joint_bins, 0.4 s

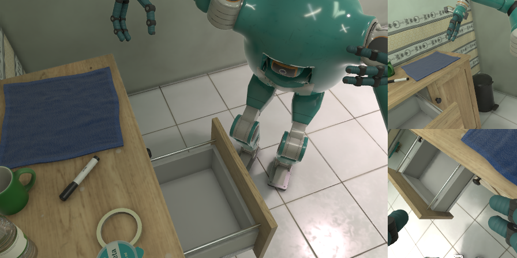R joints 125 137 -55 118 -46 76 -62, 411 -373 992, 52 40 -75, 3 -89 -45, 81, tips 0 -53 146, 12 44 147, -12 44 147. L joints 77 46 37 130 -59 87 -102, 362 155 1044, 7 -99 -9, -96 -4 -27, 126, tips 0 75 145, 12 -74 147, -12 -74 147. Torso joints 229. Camera 1016 92 1524, -56 -27 -78, -43 90 -1

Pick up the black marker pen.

132 125 79 117 155 70 124 99 128 137 128 128 116 128 128 116 128 128 128 128 128 128 128 128 255 128 128 128 128 128 128 128 128 128 128
